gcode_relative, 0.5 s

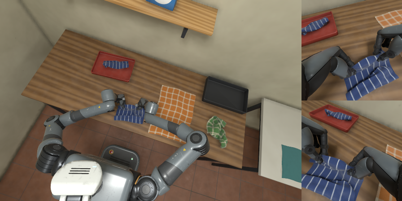R 517 -34 67, -35 32 -88, 94 17 -31, 0, tips 16 37 124, 24 50 125, 6 48 125, -14 42 56. L 495 68 77, -35 -41 -84, -89 -15 44, 0, tips 16 -36 124, 24 -49 124, 6 -47 124, -14 -43 56. Base. Camera 201 -104 1146, 35 0 -94, 30 -95 11

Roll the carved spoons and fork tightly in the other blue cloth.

T1 G91 G1 X-18.1 Y-1.3 Z9.7 A1.0 B-9.6 C-0.1 S0.0
T2 G91 G1 X-20.9 Y0.0 Z13.2 A1.7 B-11.5 C-0.1 S0.0
